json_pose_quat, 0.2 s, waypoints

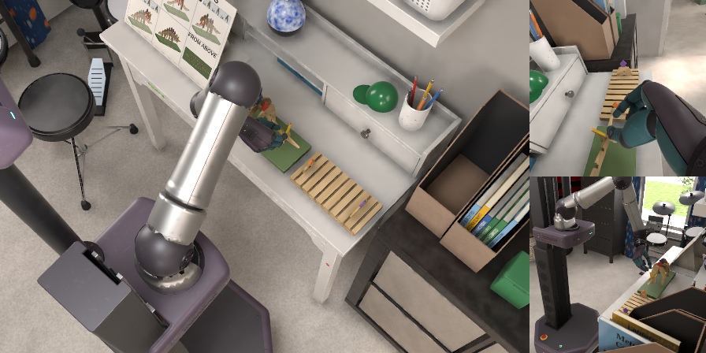R 539 83 158, 68 -16 -71, -24 -97 -1, 7, tips 15 30 125, 15 61 125, 6 43 73, -10 41 65, -22 40 59. Base. Camera -90 -402 1509, 33 29 -90, 64 -77 -1
{"arm": {"position": [0.539, 0.083, 0.158], "rotation": [0.041, 0.917, -0.117, 0.379], "gripper": 0.007, "thumb": [0.015, 0.030, 0.125], "index": [0.015, 0.061, 0.125], "middle": [0.006, 0.043, 0.073], "ring": [-0.010, 0.041, 0.065], "little": [-0.022, 0.040, 0.059]}, "base": [0.000, 0.000, 0.000]}

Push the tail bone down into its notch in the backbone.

{"arm": {"position": [0.531, 0.034, 0.148], "rotation": [0.001, 0.919, -0.120, 0.376], "gripper": 0.005, "thumb": [0.015, 0.033, 0.124], "index": [0.015, 0.062, 0.125], "middle": [0.006, 0.043, 0.074], "ring": [-0.010, 0.040, 0.066]}}
